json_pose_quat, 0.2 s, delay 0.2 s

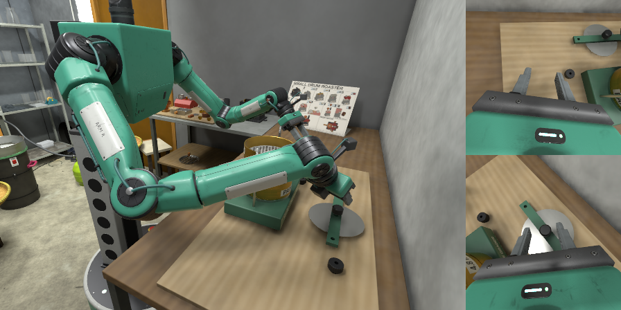R 777 -206 105, 47 51 -71, 73 -68 -1, 50. L 701 113 138, 62 -35 -70, -49 -87 0, 48. Base. Camera 610 -815 467, -19 89 -41, 98 22 3
{"right": {"position": [0.777, -0.206, 0.105], "rotation": [0.153, -0.850, -0.368, -0.345], "gripper": 0.050}, "left": {"position": [0.701, 0.113, 0.138], "rotation": [0.097, 0.893, -0.232, 0.373], "gripper": 0.048}, "base": [0.000, 0.000, 0.000]}

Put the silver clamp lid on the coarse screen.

{"right": {"position": [0.783, -0.200, 0.077], "rotation": [0.151, -0.848, -0.373, -0.345]}}
